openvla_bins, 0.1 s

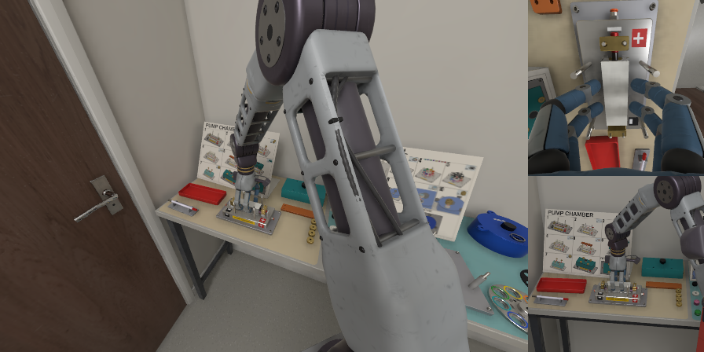R -62 108 705, 0 84 55, -37 51 -78, 39, tips 18 -28 146, 18 28 146, -18 27 147, -18 -27 147. Base. Head -18 33. Camera 541, 0 -84 -54

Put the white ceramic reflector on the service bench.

128 128 128 128 128 128 58 128 126 128 128 129 128 128 126 128 128 129 128 128 128 128 128 128
